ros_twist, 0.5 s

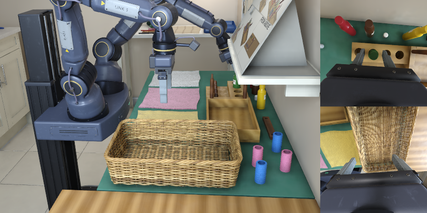R 400 -383 230, 0 0 -100, 0 -100 0, 110. L 661 192 109, 42 0 -91, 0 -100 0, 52. Base. Camera 523 -1398 611, -13 91 -39, 99 12 -4

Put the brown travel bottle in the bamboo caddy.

right_twist: {linear: {x: 0.000, y: 0.000, z: 0.000}, angular: {x: 0.00, y: 0.00, z: 0.00}}
right_gripper: {position: 0.110}
left_twist: {linear: {x: 0.078, y: 0.027, z: 0.082}, angular: {x: 0.00, y: 0.00, z: 0.02}}
left_gripper: {position: 0.052}
cmd_vel: {linear: {x: 0.000, y: 0.000}, angular: {z: 0.000}}
